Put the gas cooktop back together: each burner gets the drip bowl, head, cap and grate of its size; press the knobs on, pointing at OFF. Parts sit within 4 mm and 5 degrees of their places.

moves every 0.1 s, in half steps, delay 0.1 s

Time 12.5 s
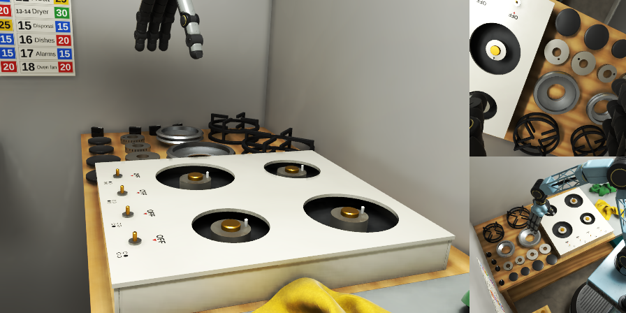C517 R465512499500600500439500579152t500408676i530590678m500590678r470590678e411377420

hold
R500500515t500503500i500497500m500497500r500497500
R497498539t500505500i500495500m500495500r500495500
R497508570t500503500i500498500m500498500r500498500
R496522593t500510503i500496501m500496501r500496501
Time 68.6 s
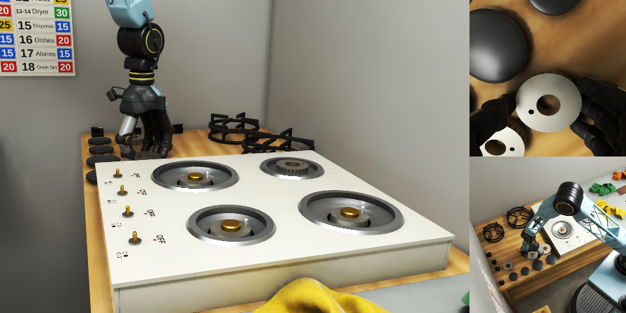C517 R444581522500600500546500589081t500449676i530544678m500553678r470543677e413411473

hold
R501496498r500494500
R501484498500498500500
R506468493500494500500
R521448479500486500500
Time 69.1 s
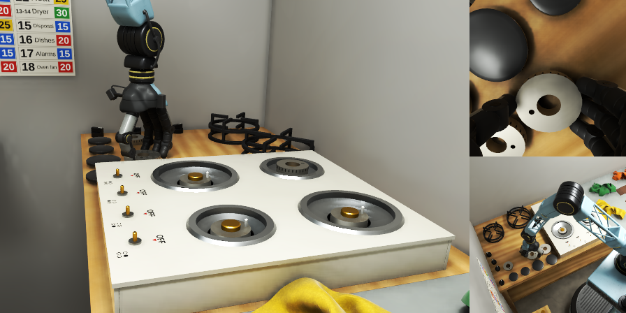C517 R445578522500600500544499590080t500449676i530544678m500552678r470542678e413409472

R541438460499478502500
R561440440499470502500
R575452428500464500500
R580464423500458500500
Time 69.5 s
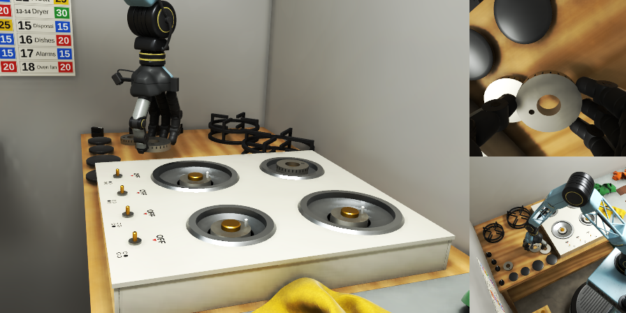C517 R456567511500600500526500597080t500449676i530544678m500552678r470542678e420400458

R583470420498456499500
R585476420498452499500
R583480420500450500500
R583484420500446500500
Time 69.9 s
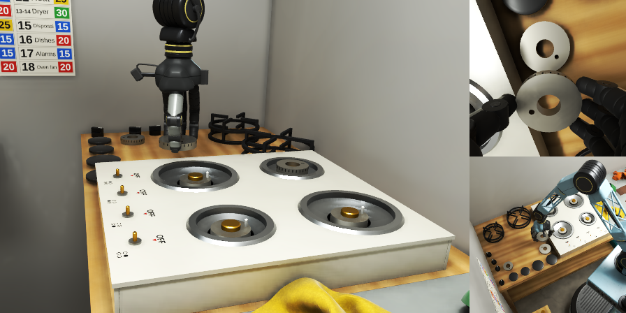C517 R473562495500600500492500600080t500449676i530544678m500552678r470542678e432397443

R584486418500444500500
R584488418498444499500
R584490418498444499500
R585490420500444500500
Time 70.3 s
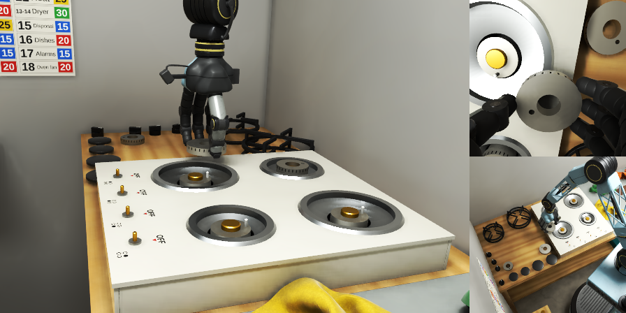C517 R490560478500600500453500588080t500449676i530544678m500552678r470542678e443397428

R585492420500444500500
R584494418500444500500e544514427
R583496420500446500500
R583498420500448500500
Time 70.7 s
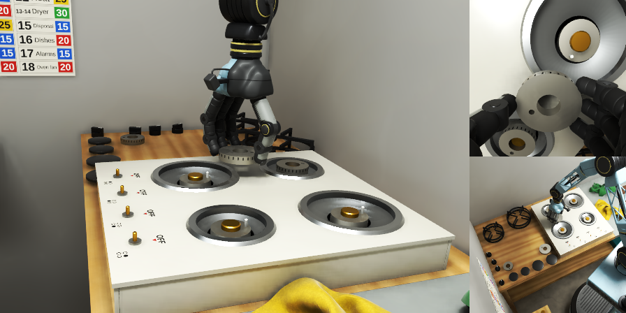C517 R507559462500600500423500563080t500449676i530544678m500552678r470542678e453400412

R586498419501450498500
R584500418500452500500
R583500420500456500500
R585500420500460500500
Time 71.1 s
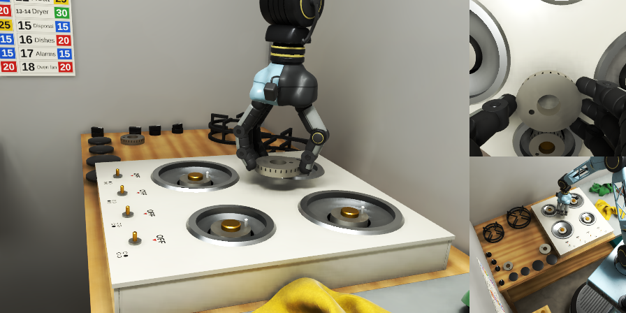C517 R525559446499600500406499534080t500449676i530544678m500552678r470542678e462405397

R584502418501464498500
R583504420501474498500
R581506421499482498500
R571508435
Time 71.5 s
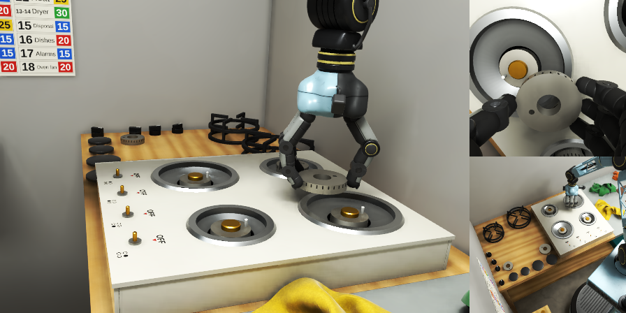C517 R542560429500600500401500514080t500449676i530544678m500552678r470542678e469412384

R554508449
R529504471500500500500
R509500490
hold
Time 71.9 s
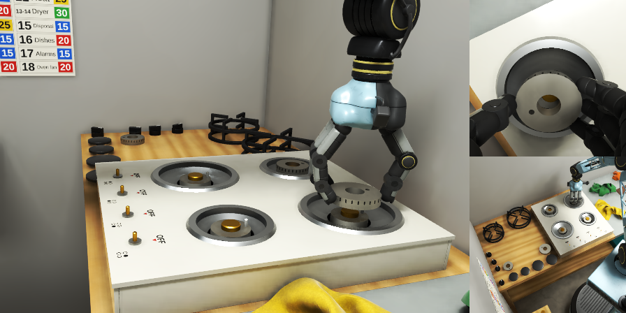C517 R550561422499600500401499512080t500449676i530544678m500552678r470542678e472417380

hold
R500498500501500498500
hold
R498508499
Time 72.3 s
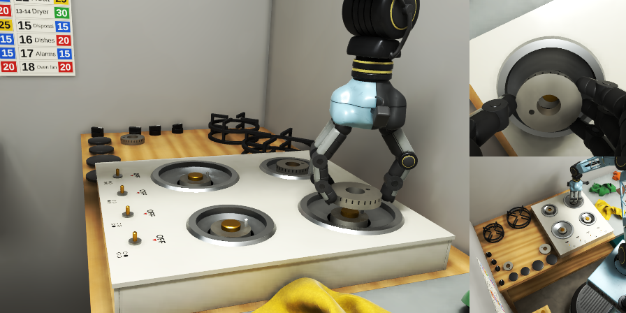C517 R550561422500600500401500512080t500449676i530544678m500552678r470542678e472416380

R496524501501500502500
R495534503503498503500
R498530501
R498520499t500507500i500497500m500493500r500497500
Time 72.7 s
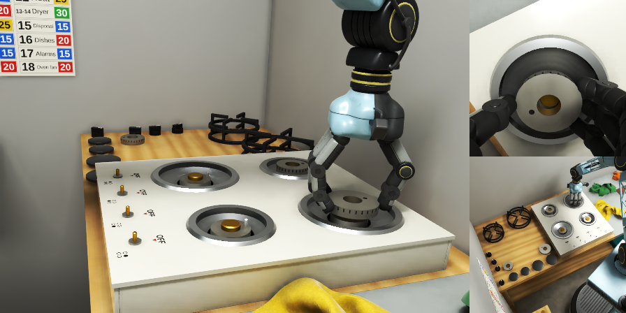C517 R549567423499600502401499511080t500449676i530544678m500552678r470542678e474420379

R500510500t500499500i500499500m500499500r500499500
Ri500501500m500501500r500501500
R498498499t500499500
R498494499i500501500m500501500r500501500
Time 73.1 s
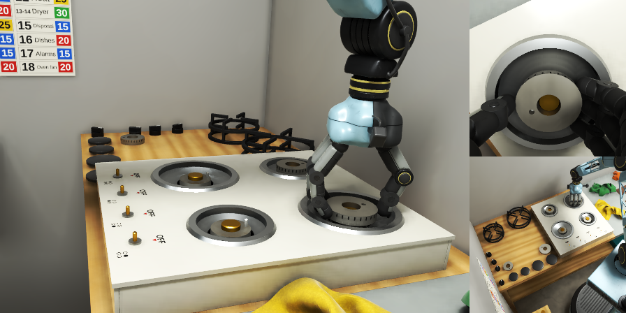C517 R549568423499600502401499511084t500447676i530545678m500554678r470543678e475420379

R498486501t500499500i500502500m500501500r500502500
R498476501t500495500i500505500m500505500r500506500
R498468499t500491500i500511500m500508500r500512500
R500472500t500494500i500510500m500506500r500512500
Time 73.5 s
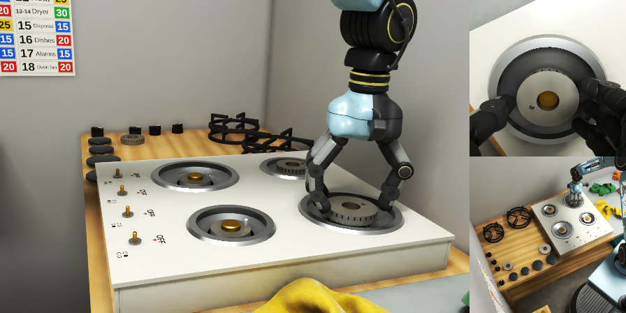C517 R549564423499600502401499512092t500443676i530550678m500558678r470549678e473418379

R500486500t500498500m500502500r500508500
Rm500499500
Rm500498500r500501500
Rm500497500
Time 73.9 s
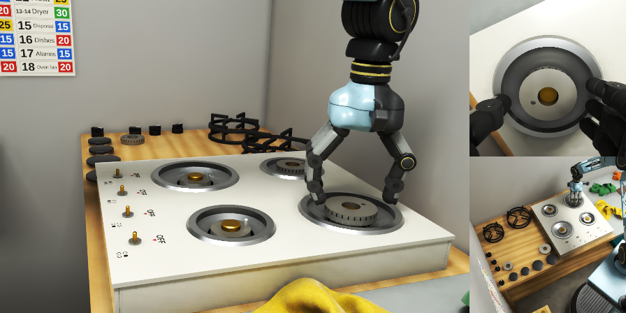C517 R549562423499600502401499511096t500440676i530556678m500560678r470557678e472417379

R489494509500504500500t500498500i500503500m500499500r500502500
R471488523500512500500t500498500
R446482543500522500500i500502500
R425484558498534499500
R414490567498542501500
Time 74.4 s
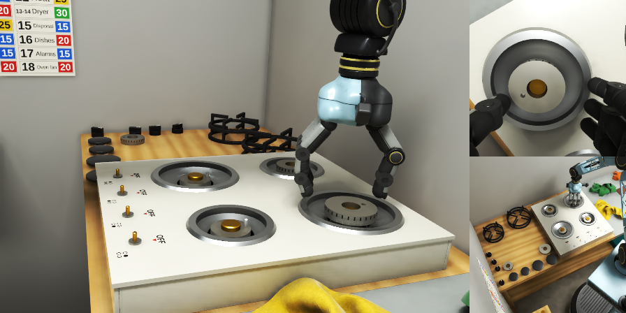C517 R541559428499600502403499522096t500439676i530559678m500559678r470558678e467410385

R411494572499548502500
R409496572499554502500
R409498572499558502500
R408498574499562502500
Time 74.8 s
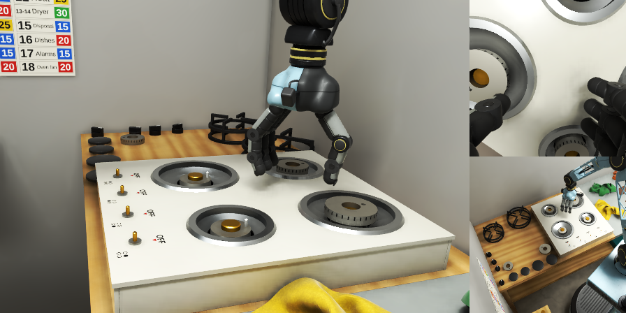C517 R523558443500600501417499555096t500439676i530559678m500559678r470558678e458402399

R411500572499564502500
R411500570498566501500
R409500570498568501500
R411502572500568500500e441478583
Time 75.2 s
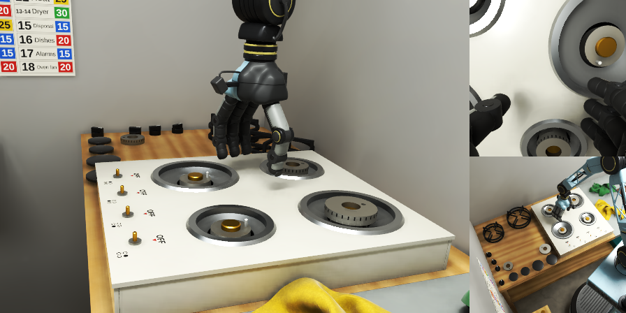C517 R504558457500600501450499587096t500439676i530559678m500559678r470558678e448396415

R412502568500566500500
R414502569499562502500
R414504567499560502500
R414506567499558502500
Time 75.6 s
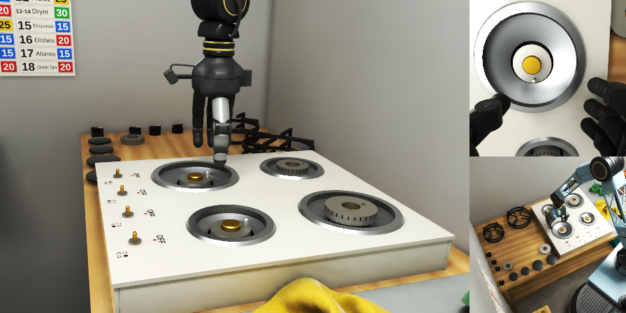C517 R486559471500600500495500600096t500439676i530559678m500559678r470559678e436393430

R414506567500556500500
R414504569500552500500
R412506568500548500500
R412512568499542502500
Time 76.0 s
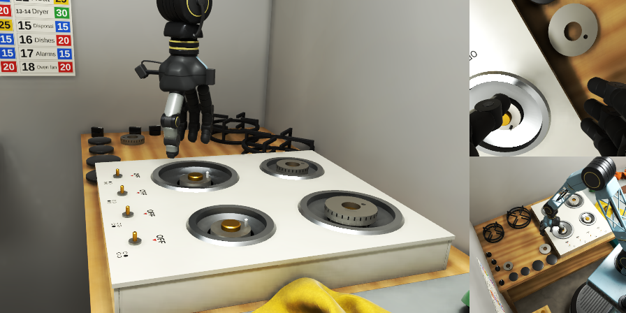C517 R469560485500600500533500594096t500439676i530559678m500559678r470559678e423392443

R417524566500534500500
R432536555500524500500
R460550530
R489554509
